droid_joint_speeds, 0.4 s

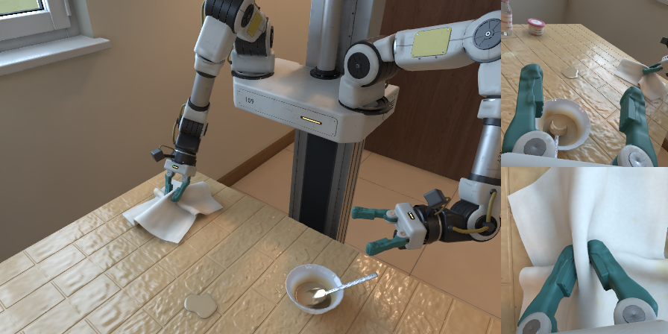R joints -29 57 -24 129 -19 -42 -149, 438 -148 801, 58 10 -81, 18 -98 0, 4. L joints 78 62 25 103 -121 -74 -151, 410 351 951, 67 -74 -7, -74 -67 5, 72. Torso joints 682. Camera 918 493 1403, -66 -52 -55, -62 78 0

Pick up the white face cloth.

[-0.10, -0.55, 0.00, -0.05, -0.30, 0.53, 0.15, 0.93, 0.00, 0.00, 0.00, 0.00, 0.00, 0.00, 0.00, 0.00, 0.000]
